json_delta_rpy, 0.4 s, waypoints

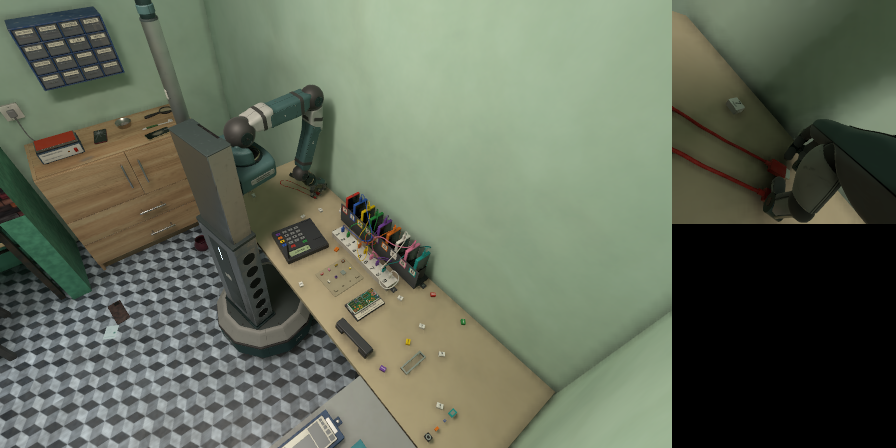R 429 -27 4, 0 -4 -100, 100 -6 0, 17, tips 17 25 106, 17 69 108, 6 43 75. Base. Camera -541 -1028 1249, 51 46 -73, 68 -73 1

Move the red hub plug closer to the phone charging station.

{"arm": {"position": {"x": 23.9, "y": 5.4, "z": -7.1}, "rotation": {"roll": 0.1, "pitch": 0.2, "yaw": 0.9}, "thumb": {"thumb_x": -0.1, "thumb_y": -0.2, "thumb_z": 0.0}, "index": {"index_x": -0.8, "index_y": -0.3, "index_z": -0.1}, "middle": {"middle_x": 0.0, "middle_y": 0.0, "middle_z": 0.1}}}
